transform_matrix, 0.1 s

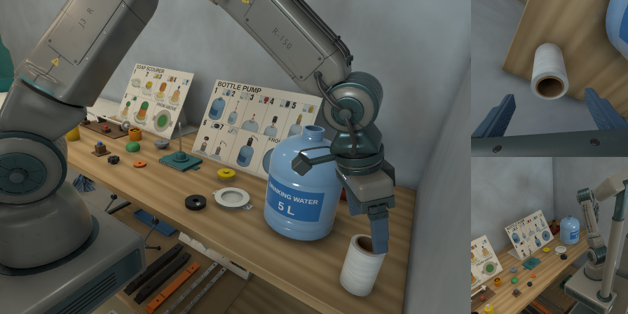R 368 -470 142, 18 -28 -94, 84 55 0, 88. Base. Camera -71 -474 429, 76 49 -42, 56 -83 5
matrix: -0.519 0.835 0.182 0.368 0.786 0.550 -0.281 -0.470 -0.335 -0.003 -0.942 0.142; gripper: 0.088
base: 0.000 0.000 0.000

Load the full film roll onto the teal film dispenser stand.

matrix: -0.519 0.836 0.181 0.368 0.787 0.549 -0.281 -0.470 -0.335 -0.003 -0.942 0.139
